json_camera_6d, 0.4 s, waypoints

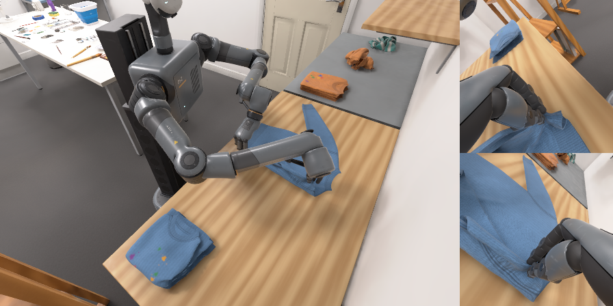R 298 92 830, 2 68 73, 59 -60 54, 0, tips 15 39 125, 24 51 125, 6 52 126, -13 48 121. L 52 -27 956, 3 68 73, 58 -61 54, 0, tips 14 -40 124, 24 -49 123, 6 -54 126, -13 -47 121. Camera 733, -3 -68 -73
{"right": {"position": [0.298, 0.092, 0.830], "rotation": [-0.810, -0.419, 0.411, 0.587, -0.600, 0.544], "gripper": 0.000, "thumb": [0.015, 0.039, 0.125], "index": [0.024, 0.051, 0.125], "middle": [0.006, 0.052, 0.126], "ring": [-0.013, 0.048, 0.121]}, "left": {"position": [0.052, -0.027, 0.956], "rotation": [-0.811, -0.414, 0.414, 0.585, -0.606, 0.539], "gripper": 0.000, "thumb": [0.014, -0.040, 0.124], "index": [0.024, -0.049, 0.123], "middle": [0.006, -0.054, 0.126], "ring": [-0.013, -0.047, 0.121]}}

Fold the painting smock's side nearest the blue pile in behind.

{"right": {"position": [0.301, 0.090, 0.833], "rotation": [-0.809, -0.419, 0.412, 0.587, -0.600, 0.543], "gripper": 0.000, "thumb": [0.023, 0.082, 0.101], "index": [0.022, 0.029, 0.113], "middle": [0.006, 0.037, 0.118], "ring": [-0.013, 0.048, 0.121]}, "left": {"position": [0.054, -0.028, 0.958], "rotation": [-0.810, -0.415, 0.415, 0.586, -0.606, 0.538], "gripper": 0.000, "thumb": [0.023, -0.081, 0.102], "index": [0.022, -0.031, 0.113], "middle": [0.006, -0.038, 0.118], "ring": [-0.013, -0.048, 0.121]}}
